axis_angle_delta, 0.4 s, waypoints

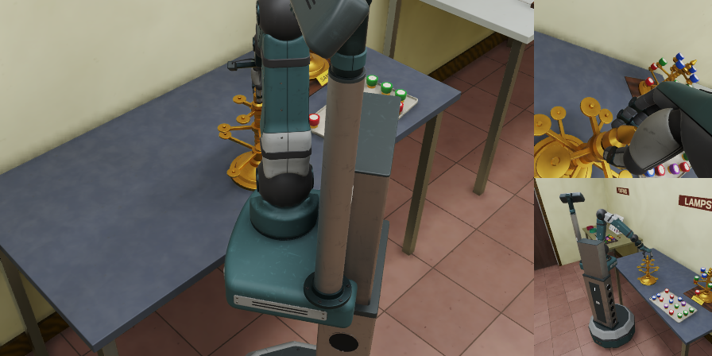R 209 -405 261, 2 3 -100, 27 -96 -2, 22, tips 16 29 124, 24 67 126, 6 65 124. Base. Camera -133 994 1240, 17 -73 -66, -97 -22 0

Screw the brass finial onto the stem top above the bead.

position: 0.2 -0.2 0.8; rotation: 0.90 0.39 0.20 22.3; gripper: 4.6; thumb: 0.0 -1.3 0.0; index: 0.0 1.0 -0.1; middle: 0.0 1.2 0.0
